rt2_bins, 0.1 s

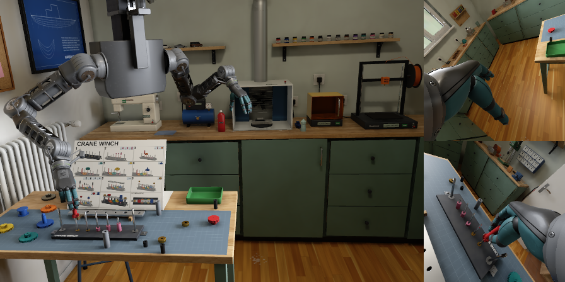R 402 -479 112, 7 1 -100, 97 -24 7, 5, tips 14 36 123, 24 56 125, 6 56 125, -10 43 55. L 303 438 309, 0 0 -100, -100 0 0, 96, tips 15 12 123, 21 -106 124, 4 -106 125, -13 -107 122. Base. Camera 1612 -774 660, -76 59 -28, 63 78 -5

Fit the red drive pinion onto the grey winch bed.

0 129 128 128 128 128 128 255 128 128 128 128 128 128 128 128 128 128 128 128 128 128 128 128 128 128 0 128 128 128 128 128 128 128 128 128 128 128 128 128 128 128
